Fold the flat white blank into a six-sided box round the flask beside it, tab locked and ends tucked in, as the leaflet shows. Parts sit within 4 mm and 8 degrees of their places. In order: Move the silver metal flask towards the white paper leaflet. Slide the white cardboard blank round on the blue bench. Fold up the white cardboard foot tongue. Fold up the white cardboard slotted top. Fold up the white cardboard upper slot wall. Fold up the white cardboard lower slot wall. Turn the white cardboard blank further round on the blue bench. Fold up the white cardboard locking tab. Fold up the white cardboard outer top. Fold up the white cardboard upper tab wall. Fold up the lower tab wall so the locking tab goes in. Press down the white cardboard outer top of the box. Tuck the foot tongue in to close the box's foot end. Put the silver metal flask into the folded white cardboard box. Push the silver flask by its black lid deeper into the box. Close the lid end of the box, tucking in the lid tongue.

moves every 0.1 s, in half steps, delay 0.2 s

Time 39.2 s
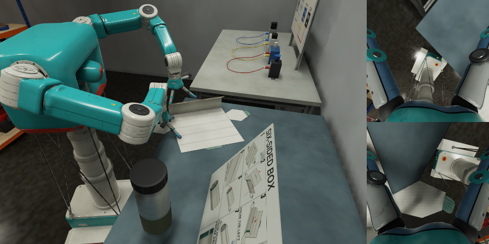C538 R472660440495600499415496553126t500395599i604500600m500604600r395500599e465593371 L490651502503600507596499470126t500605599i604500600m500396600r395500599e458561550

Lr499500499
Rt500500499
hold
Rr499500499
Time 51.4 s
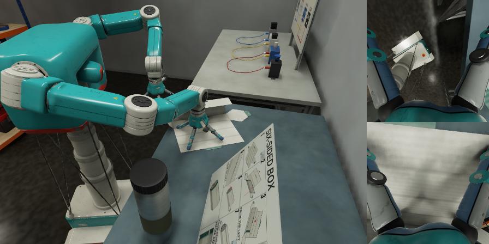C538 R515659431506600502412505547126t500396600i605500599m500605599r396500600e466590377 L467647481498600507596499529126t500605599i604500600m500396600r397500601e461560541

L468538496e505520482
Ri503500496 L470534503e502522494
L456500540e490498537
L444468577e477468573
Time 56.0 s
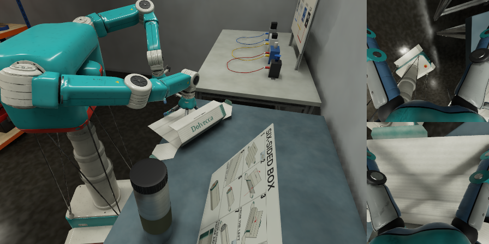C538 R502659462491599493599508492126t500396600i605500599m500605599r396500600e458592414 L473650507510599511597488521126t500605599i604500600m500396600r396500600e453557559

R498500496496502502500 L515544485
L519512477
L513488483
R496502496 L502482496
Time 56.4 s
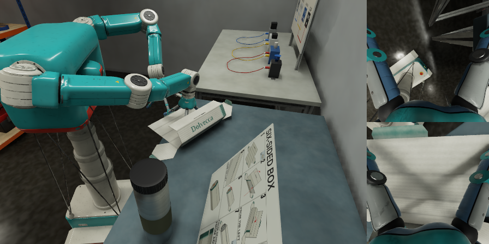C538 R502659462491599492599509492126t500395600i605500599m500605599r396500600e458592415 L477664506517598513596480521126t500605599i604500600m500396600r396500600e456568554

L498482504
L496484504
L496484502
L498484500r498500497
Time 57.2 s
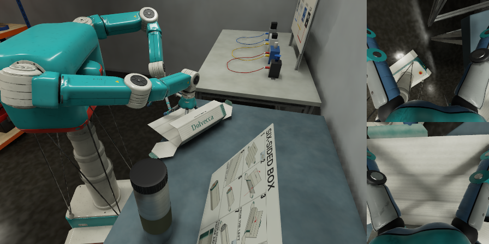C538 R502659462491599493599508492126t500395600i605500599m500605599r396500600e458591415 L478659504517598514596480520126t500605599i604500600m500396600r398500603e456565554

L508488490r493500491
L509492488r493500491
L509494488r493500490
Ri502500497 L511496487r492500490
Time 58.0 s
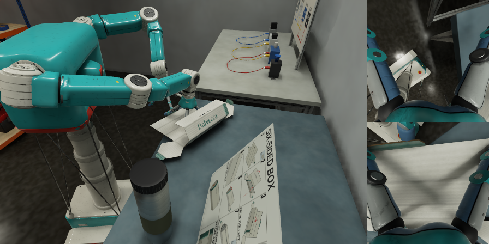C538 R502658462491599493599508491126t500395599i605500599m500605599r396500600e458591414 L481657501517598514596480519126t500605599i604500600m500396600r397500601e458564551

L502504498
hold
Ri503500496 Lr493500489
Lr493500488
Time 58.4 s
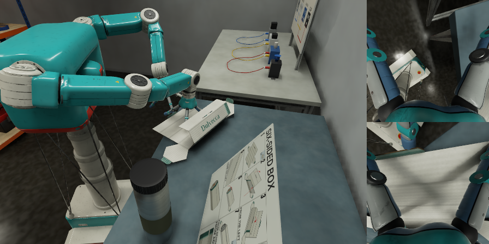C538 R502658462491599493599508491126t500395599i604500600m500605599r396500600e458591414 L482659500517598514596480520126t500605599i604500600m500396600r396500600e458565550

Ri503500495
R492502498496500502500 L498492500r492500488
L496478502e498482502
L492462508
Rm500501499 L477460525r492500487
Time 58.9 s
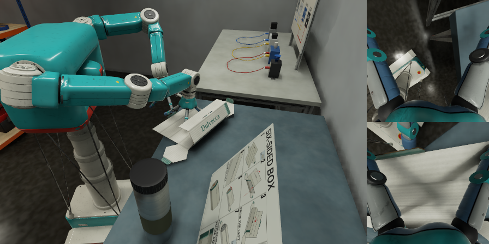C538 R502659462491599493599508491126t500395599i605500599m500605599r396500600e458592414 L482659500517598514596480520126t500605599i604500600m500396600r396500600e458565550

L458470536r495500493
L438478505r498500498
L428480463498500498500r499500499
R486502501m500502497 L425480441e518502463
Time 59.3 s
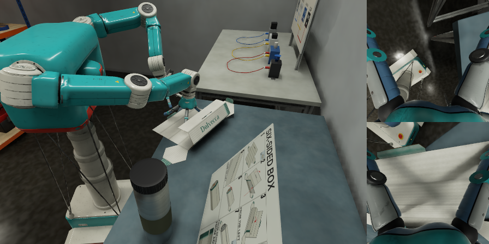C538 R502659462491599493599508491126t500395599i605500599m500604600r396500600e458591414 L477652505518598513596480520126t500605599i604500600m500396600r395500599e455559556

R474502505 L425482437498500498500e524500449
R470502507m500502497e502508494 L423482440498500498500r498500498e525506441
R472502505e502510492 L429484443e521510441
R478502503 L456490464498500500500e514510463
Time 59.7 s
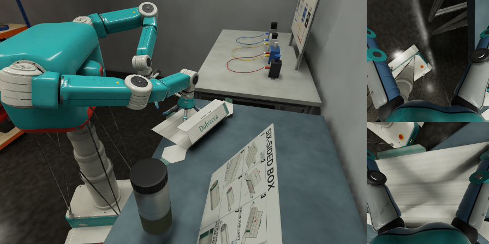C538 R500659463491599493599508490126t500395599i605500599m500605599r396500600e459592413 L461648494519597511595479521126t500605599i604500600m500396600r396500601e458559549

L483496489e503502488
hold
hold
L500496500
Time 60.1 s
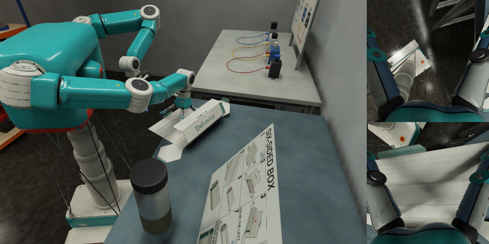C538 R497659463491599493599508490126t500395599i605500599m500605599r396500600e459594410 L452646486520597510595478521126t500605599i604500600m500396600r396500600e461560541

hold
Ri502500497
hold
R496498498 L500498502
R496486498 L508502510
R498474496498496502500 L517506517
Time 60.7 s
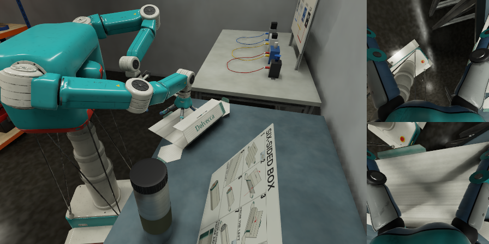C538 R497659463491599493599508490126t500395599i605500599m500605599r396500600e459594410 L452646486519598510595479521126t500605599i604500600m500396600r396500600e461560541

R515480481500482500500i502500498m500502498 L519508521502502500500
R530496467502470500500i501500499m500501498 L521508523
R525510473502480500500 L521506521
R508516492 L521506523502500500500
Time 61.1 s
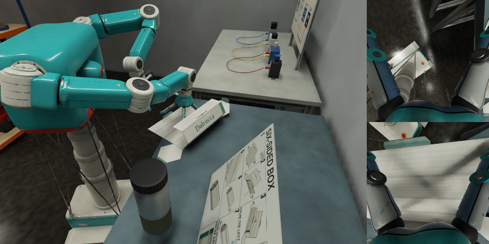C538 R499656461491599492600509500126t500395599i604500601m500604600r396500600e460592409 L455648490519597511596479520126t500605599i604500600m500396600r396500600e460560544

R498516500500498500500m500502498 L519506523
R496516500 L519508523
R494514498500502500500m500502498 L521508523500500502500
R490512496498506502500 L523508523502500502500
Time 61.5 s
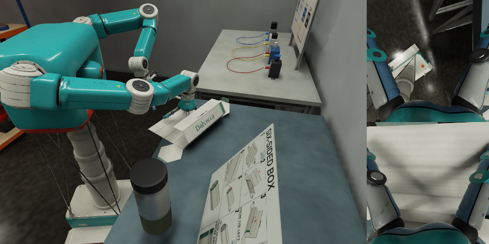C538 R502659458492599493599508506126t500395599i604500600m500604600r396500600e460593408 L460650495519597512596479520126t500605599i604500600m500396600r396500600e458560549

R484510493496508504500 L523508523
R479508489496512504500i502500498m500502498 L521506523
R477508487494514504500m500502498 L521506523e493494514
R479508487494514506500i502500497 L521508521502502500500
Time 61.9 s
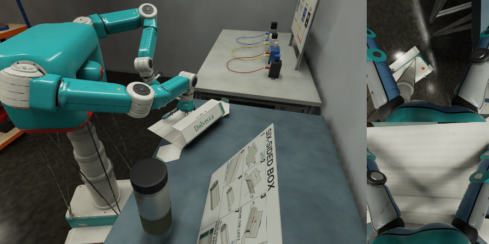C538 R500659458494600495600506502126t500395599i604500600m500605599r396500600e461595405 L465652500518597513596479519126t500605599i604500600m500396600r396500600e456560553

R481510489496512506500 L523506521
R486510491496510506500i502500497m500503496 L519506521
Rm500502497 L513502513
hold
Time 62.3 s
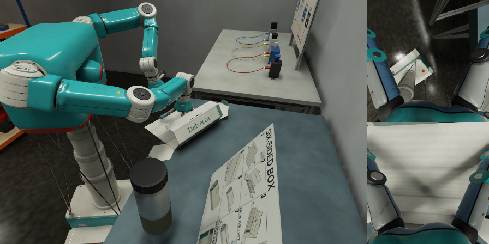C538 R497659457493600495600506494126t500395599i605500599m500605599r396500600e461596401 L470654505519597514596479518126t500605599i604500600m500396600r396500600e455560556

R494508492 L500498500
hold
hold
L500536494500496502500
L504568490500492502500
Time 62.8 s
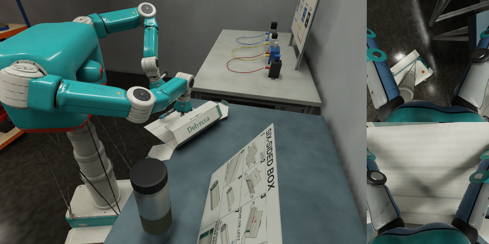C538 R497659457493600495600507493126t500395599i605500599m500605598r396500600e461597400 L471654506519597514596479518126t500605599i604500600m500396600r396500600e454560557

L511550481
L519514477
Rm500501498 L513490483e509492480
L502482496e504482492
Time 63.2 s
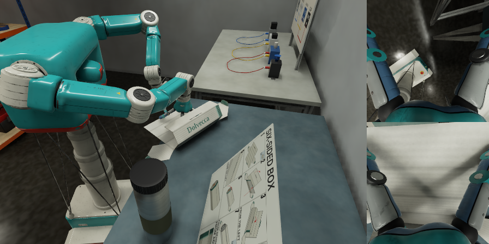C538 R497659457493600495600507493126t500395599i605500599m500605598r396500600e462597400 L473664504517597514596480522126t500605599i604500600m500396600r396500600e456568553

L498480502e498490502
L496484504e496492508
L496486502
Ri501500499 L498484500
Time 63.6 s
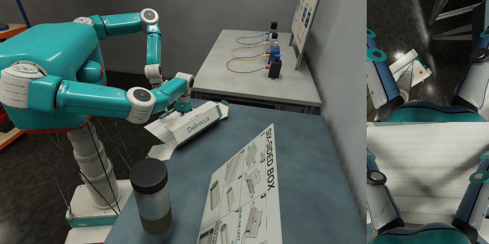C538 R497659457493600495600507493126t500395599i605500599m500605598r396500600e462597400 L474661503517597514595480522126t500605599i604500600m500396600r396500600e457566552

Rm500501499 L502484498
L504486498
L504486496r497500497
L506486492500500500500r497500496
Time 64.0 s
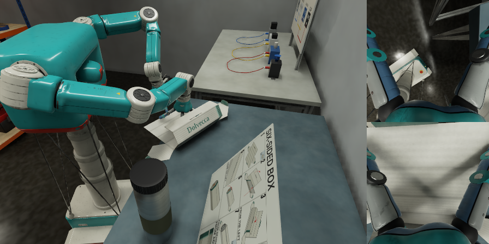C538 R497659457493600495600507493126t500395599i605500599m500605599r396500600e462597400 L473659503517597514596480522126t500605599i604500600m500396600r397500601e457564552

L508488490r495500494
Ri502500497 L512492489r494500493
R494508494m500502498 L512496489r494500492
L508498490r495500493
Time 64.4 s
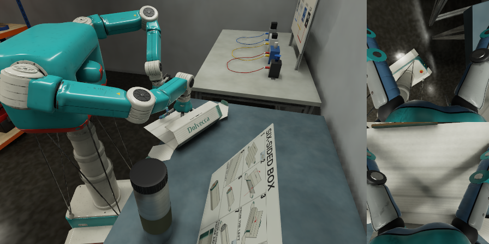C538 R497659457493600495600507493126t500395599i605500600m500605599r396500600e462597400 L475657501517597515596480521126t500605599i604500600m500396600r398500602e457563551

L508502490r495500493
Rm500502497 L508504492
L504508496
Rm500502497 L500508498
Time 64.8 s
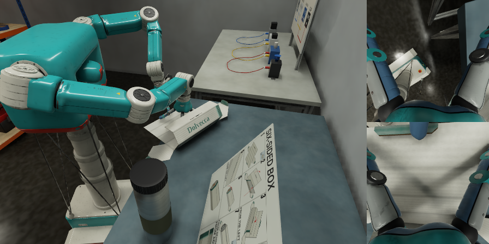C538 R497659457493600495600506493126t500395599i605500599m500604600r396500600e462597400 L477657499517597514596480522126t500605599i604500600m500396600r395500599e458563550

L498506500r495500493
R496508496496502504500
hold
hold
hold
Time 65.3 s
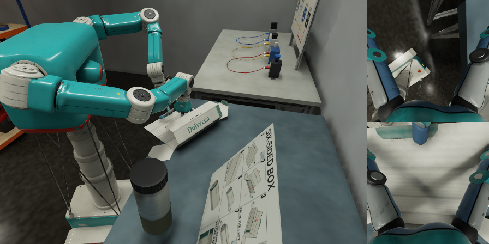C538 R497659457493600495600507493126t500395599i605500599m500605598r396500600e462597400 L477658499517598514596480522126t500605599i604500600m500396600r395500599e458565549

L498498502
L496482504
L492464508
L477462525r497500496
Rm500501498 L460468534r499500499
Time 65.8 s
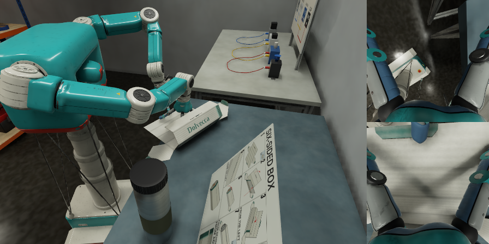C538 R497659457493600495600506493126t500395599i605500599m500605599r396500600e462597400 L477657499517598514596480522126t500605599i604500600m500396600r395500599e458564550

R494506496 L442472503e494478506
L432472459500500498500
L427472435498500498500
L427472435498500498500
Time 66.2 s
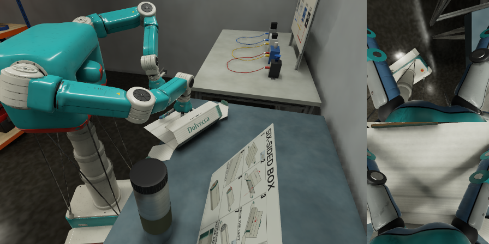C538 R497659457493600495600506493126t500395599i605500599m500605599r396500600e462597400 L469650503517597514596480522126t500605599i604500600m500396600r396500601e455558555

L427472437498500498500e525496433
Re498500508 L433474439498502498500
L458484462
Rm500501499
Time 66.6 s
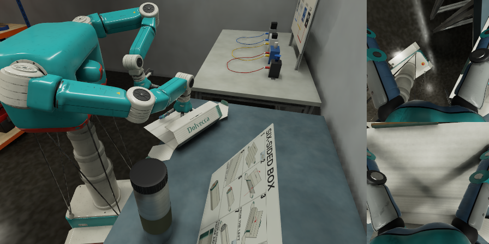C538 R497659457493600495600507493126t500395599i605500599m500605599r396500600e461596400 L453644489519597512595478522126t500605599i604500600m500396600r396500600e460558542

L500496500
hold
hold
hold
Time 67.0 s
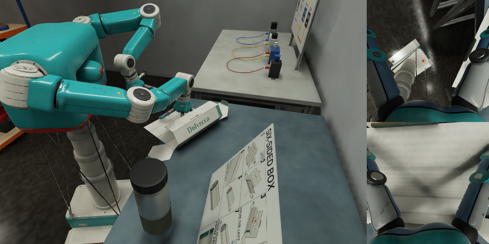C538 R497659457493600495600506493126t500395599i605500599m500605599r396500600e462596400 L448642484520597512595478521126t500605599i604500600m500396600r396500600e462558536

hold
Ri501500499e502490508
R496508496e508476508
Rm500502497e508470510
R496508494e507470512
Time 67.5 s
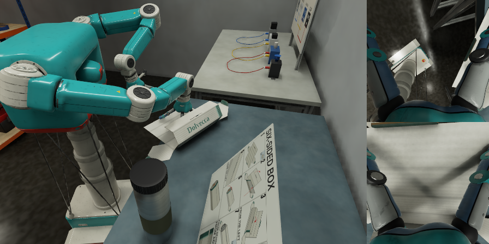C538 R497659457493600495600506493126t500395599i605500599m500605599r396500600e462595400 L448642484520597512595478521126t500605599i604500600m500396600r396500600e462558537

Re505470514
R498506494i502500498e503476516
Re499490514
Ri502500497m500501498
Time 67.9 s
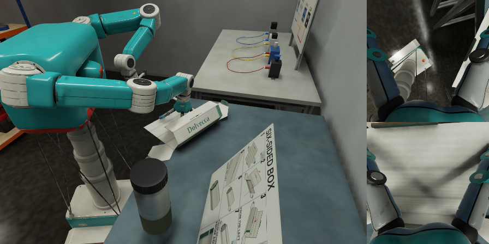C538 R497659457493600495600507493126t500395599i605500599m500605599r396500600e465588400 L448642484520597512595478521126t500605599i604500600m500396600r396500600e462558537

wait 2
Ri502500497
hold
Re499488514
Re501472522
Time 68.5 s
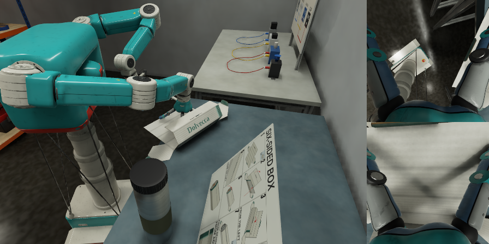C538 R497659457493600495600507493126t500395599i605500599m500605599r396500600e465586400 L448642484520597512595478521126t500605599i604500600m500396600r396500600e462558537

Re499470522
R498506494e497476522
Rm500501499e495474524
Re495480524
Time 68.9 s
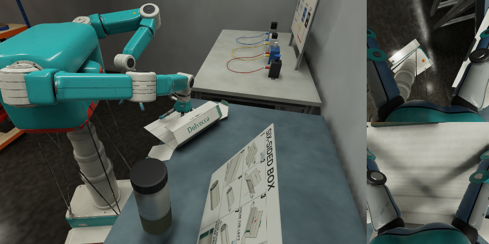C538 R497659457493600495600507493126t500395599i605500599m500605599r396500600e466580402 L448642484520597512595478521126t500605599i604500600m500396600r396500600e462558537

R498506496
R498506494i501500498
hold
Rm500502497
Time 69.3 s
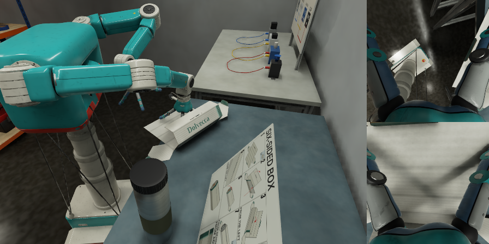C538 R497659457493600494600507494126t500395599i605500599m500604600r396500600e466574406 L448642484520597512595478521126t500605599i604500600m500396600r396500600e462558537

hold
R498502496 L498500500
R498482496 L496510498
R492464492496504504500 L492522498
R463466474498510502500i501500499m500502498e512448461 L490528498
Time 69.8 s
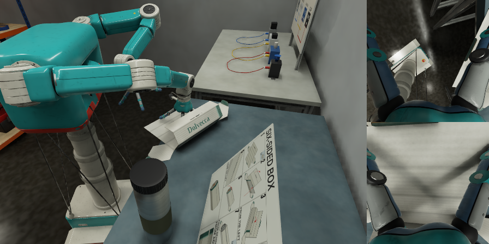C538 R497659457492600494600508494126t500395599i605500599m500605599r396500600e466574406 L447643484520597512595478521126t500605599i604500600m500396600r396500600e462558537

R428480453500516500500m500501498e517438439 L488528499
R413490436500520500500e515438429 L488526497498498500500
R412496426500522502500e507446434 L490528496
R414496422500522502500m500502498 L492530496
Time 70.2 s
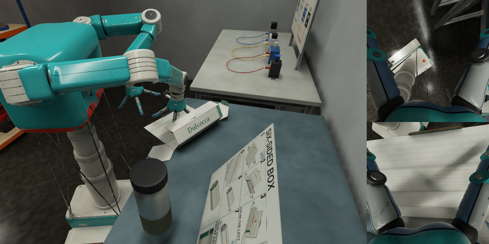C538 R487654450491599494599508485126t500395599i604500600m500604600r396500600e468564398 L446649483519597512595478522126t500605599i604500600m500396600r396500600e463563535

R414496422500520502500 L494528494
R414496420500520502500 L496528494
R418496420500520502500 L498528494e501518488
R440496411498522502500 L502526492
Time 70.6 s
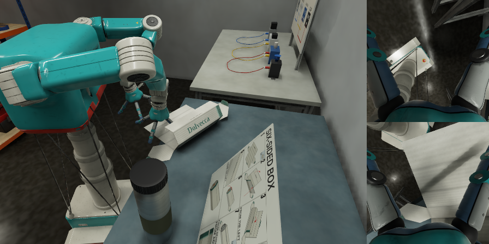C538 R468653433490599496595508470126t500395599i604500600m500604601r396500600e468553384 L444656482519598511595479522126t500605599i604500600m500396600r396500600e463570533

R461498400498522502500 L507526488
R481510427500514500500 L509526486
R493522470 L511524485
R498528498e507520514 L517514481
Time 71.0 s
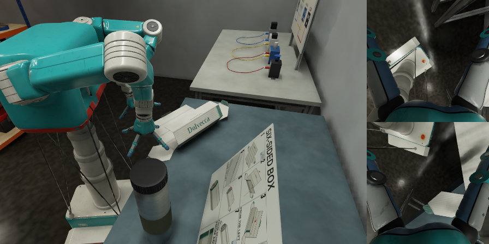C538 R457653413489599497589508455126t500395599i604500600m500604600r396500600e466546369 L445663480519597511595479522126t500605599i604500600m500396600r396500600e463574530

R500526502 L525502473
R500516500 L519490477
L508480490
L502474498498500504500
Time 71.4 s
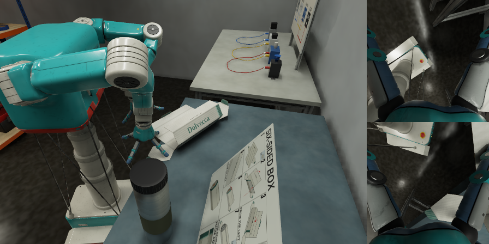C538 R457659412490599497589508454126t500395599i604500600m500604600r396500600e467549369 L450665475519598511595479522126t500605599i604500600m500396600r396500600e463577527

Rm500501498 L502472500496500510500
Ri502500498 L504474498497500512500
L504474494497500512500e501474512
L508474492497498512500r497500496
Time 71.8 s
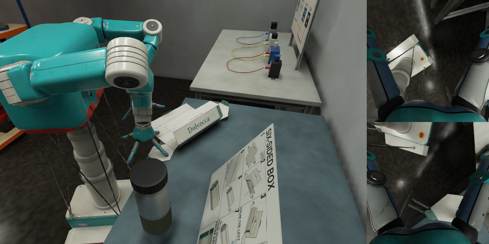C538 R457659412491600498589507454126t500395599i604500600m500605599r396500600e467549369 L450660475514598510596484522126t500605599i604500600m500396600r397500601e463574529

Ri502500497m500502498 L510476490497498514500r496500495
Ri502500497 L509480488497500514500r495500494
L511480485497500512500r494500493
Rm500502497 L513482483496498508500r495500493
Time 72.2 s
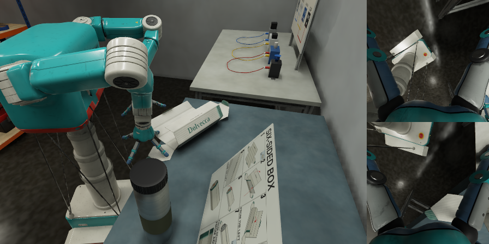C538 R457659412491600499589507454126t500395599i605500599m500604600r396500600e467549368 L451656473504600508597494523126t500605599i604500600m500396600r398500602e463569531

L515486485498498504500r494500492
Rm500502497 L515490483r494500491
Rm500502497 L515494483
L513498483r494500491
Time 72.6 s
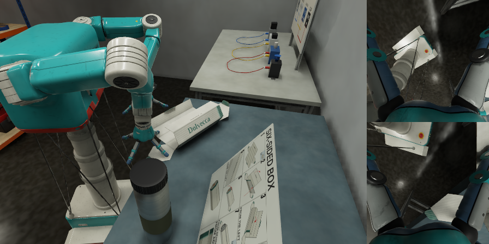C538 R457659412491600499589507454126t500395599i605500599m500605599r396500600e467549368 L454653470499600507597499523126t500605599i604500600m500396600r397500601e463568531

L513500483r494500491
L513502483r493500491
Rm500502497 L513504485r493500490
L508502492
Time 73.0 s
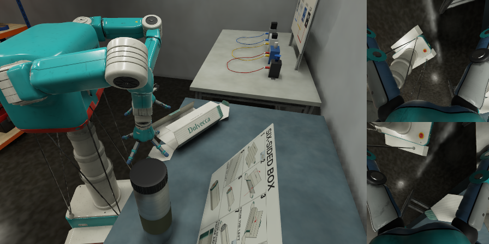C538 R457659412491600498589507454126t500395599i605500599m500605599r396500600e467549369 L457653467499600507597499523126t500605599i604500600m500396600r396500600e464569528

Lr493500490
Rm500502497 L492494506
L483488517r494500490
L475488525
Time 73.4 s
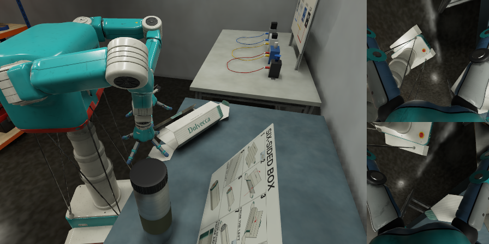C538 R457659412491600498589507454126t500395599i605500599m500605599r396500600e467549369 L458654465499600506597499523126t500605599i604500600m500396600r395500600e464569526

L473496529r494500490
L473508529r494500490
L473514531r497500495
R496492498 L486492551r499500499e492480540
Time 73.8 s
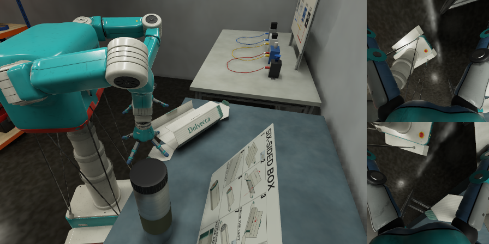C538 R457659412491600498589507454126t500395599i605500599m500605599r396500600e467549369 L453652471499600506597499523126t500605599i604500600m500396600r395500599e463568531

R496482498 L504458576e481450573
R498482500e498494494 L512438590r499500499e468442596
Ri501500498m500501498e500498498 L512436588
Rm500501499 L507456558
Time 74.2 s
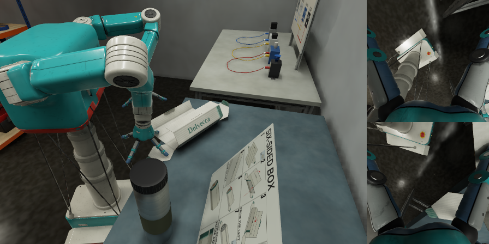C538 R457657412490599497589508454126t500395599i604500600m500604600r396500600e466548368 L452648484500600506597499523126t500605599i604500600m500396600r396500601e461564541

Ri502500498 L501482522
hold
L498498500
hold
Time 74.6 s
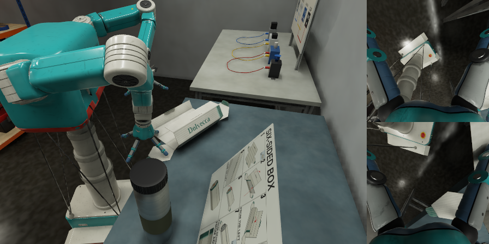C538 R456657412489599497589508455126t500395599i603500601m500604600r396500600e466548368 L453641494499600506597499523126t500605599i604500600m500396600r396500600e455556555

hold
R500486500 L535502480494500498500
R502478496 L568506461488502497500
R517482479496500498500 L580508454486502497500
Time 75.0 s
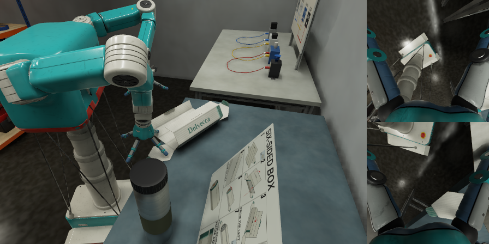C538 R456656412489599497589508455126t500395599i604500600m500604600r396500600e466548368 L454641494499600506597499523126t500605599i604500600m500396600r396500600e455556555

R534490458494500494500 L580506454486500497500
R542494448494500492500e488504453 L580506454484500497500
R538498450496500492500e488510451 L580508454484500495500e513522471
R523510471e497518478 L580508454486500495500
